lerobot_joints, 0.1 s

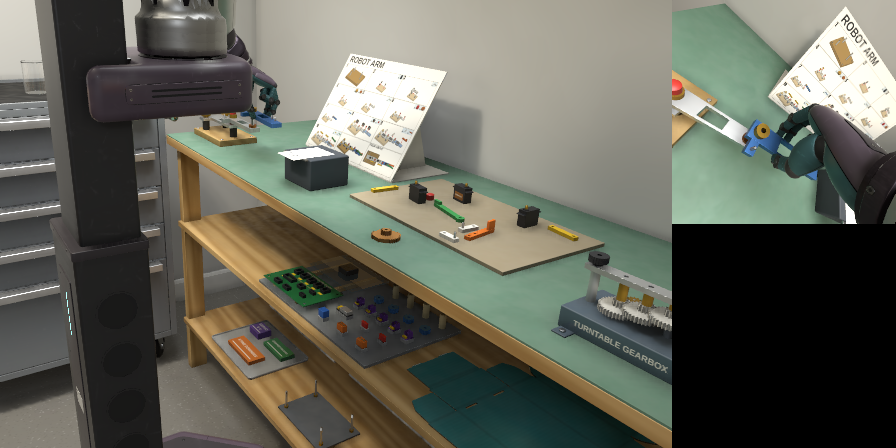R joints -54 71 13 62 113 -48 -77, 463 523 967, 0 -4 -100, 100 1 0, 25, tips 15 26 124, 24 66 125, 7 66 125, -10 43 56, -22 42 51. Torso joints 876. Base. Camera -308 -997 1301, 53 77 -36, 83 -55 4
{"j1.pos": -53.8, "j2.pos": 70.7, "j3.pos": 13.2, "j4.pos": 62.1, "j5.pos": 113.0, "j6.pos": -48.3, "j7.pos": -77.3, "grip.pos": 26, "thumb_x.pos": 15.4, "thumb_y.pos": 26.0, "thumb_z.pos": 124.4, "index_x.pos": 24.0, "index_y.pos": 65.5, "index_z.pos": 125.5, "middle_x.pos": 6.8, "middle_y.pos": 65.5, "middle_z.pos": 125.3, "ring_x.pos": -10.1, "ring_y.pos": 43.5, "ring_z.pos": 55.7, "little_x.pos": -22.2, "little_y.pos": 42.1, "little_z.pos": 50.9, "t1.pos": 876.2, "forward.pos": 0.0, "left.pos": 0.0, "turn_left.pos": 0.0}

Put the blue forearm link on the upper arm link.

{"j1.pos": -54.3, "j2.pos": 72.7, "j3.pos": 14.2, "j4.pos": 57.8, "j5.pos": 114.5, "j6.pos": -53.1, "j7.pos": -82.8, "grip.pos": 10, "thumb_x.pos": 16.6, "thumb_y.pos": 49.0, "thumb_z.pos": 117.4, "index_x.pos": 22.7, "index_y.pos": 54.4, "index_z.pos": 122.3, "middle_x.pos": 6.0, "middle_y.pos": 54.0, "middle_z.pos": 120.5, "ring_x.pos": -10.2, "ring_y.pos": 43.6, "ring_z.pos": 55.6, "little_x.pos": -21.7, "little_y.pos": 41.7, "little_z.pos": 51.0, "t1.pos": 876.3, "forward.pos": 0.0, "left.pos": 0.0, "turn_left.pos": 0.0}
